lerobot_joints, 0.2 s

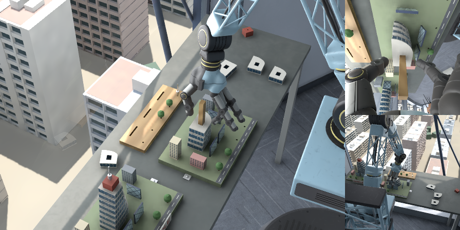R joints 5 25 -6 131 35 32 142, 528 -9 141, -1 27 -96, -100 5 2, 67, tips 0 -46 176, 30 123 158, 0 44 178, -30 122 159. Torso joints 499. Base. Camera 99 1195 1466, 28 -63 -72, -91 -41 0
{"j1.pos": 5.3, "j2.pos": 25.4, "j3.pos": -5.6, "j4.pos": 131.0, "j5.pos": 35.1, "j6.pos": 32.1, "j7.pos": 141.5, "grip.pos": 44, "thumb_x.pos": 0.0, "thumb_y.pos": -46.0, "thumb_z.pos": 176.0, "index_x.pos": 30.3, "index_y.pos": 123.4, "index_z.pos": 158.0, "middle_x.pos": 0.0, "middle_y.pos": 43.8, "middle_z.pos": 178.0, "ring_x.pos": -30.3, "ring_y.pos": 122.1, "ring_z.pos": 159.3, "t1.pos": 499.1, "forward.pos": 0.0, "left.pos": 0.0, "turn_left.pos": 0.0}

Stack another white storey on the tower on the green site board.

{"j1.pos": 7.4, "j2.pos": 24.7, "j3.pos": -8.1, "j4.pos": 128.8, "j5.pos": 32.5, "j6.pos": 36.0, "j7.pos": 140.2, "grip.pos": 44, "thumb_x.pos": 0.0, "thumb_y.pos": -47.0, "thumb_z.pos": 176.0, "index_x.pos": 30.3, "index_y.pos": 124.0, "index_z.pos": 157.8, "middle_x.pos": 0.0, "middle_y.pos": 44.1, "middle_z.pos": 178.1, "ring_x.pos": -30.3, "ring_y.pos": 124.2, "ring_z.pos": 157.7, "t1.pos": 499.0, "forward.pos": 0.0, "left.pos": 0.0, "turn_left.pos": 0.0}
